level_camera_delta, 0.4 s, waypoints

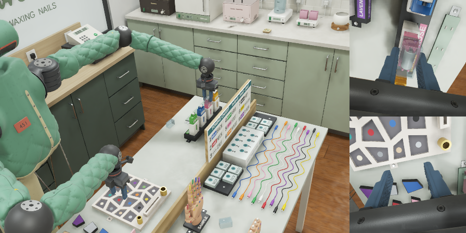R -329 1098 1044, 0 100 0, 86 0 -52, 50. L 94 1095 1727, 0 100 0, -85 0 53, 27. Base. Camera 1246, -5 57 82, 100 9 0

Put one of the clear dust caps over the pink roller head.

R499499500500500500500 L500501499500500500519
